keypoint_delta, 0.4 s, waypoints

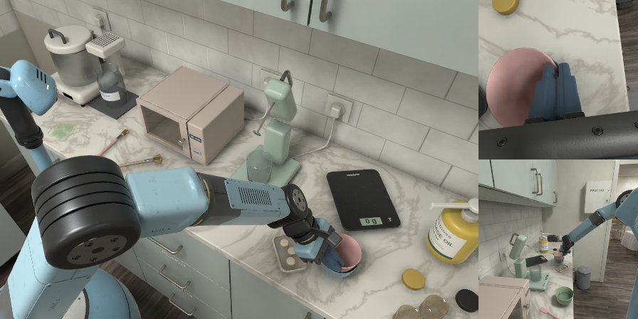R 231 839 439, 61 76 -21, -48 15 -86, 5. Camera 927, 0 73 68, 100 0 0

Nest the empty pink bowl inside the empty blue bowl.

R500511499498500497502499505
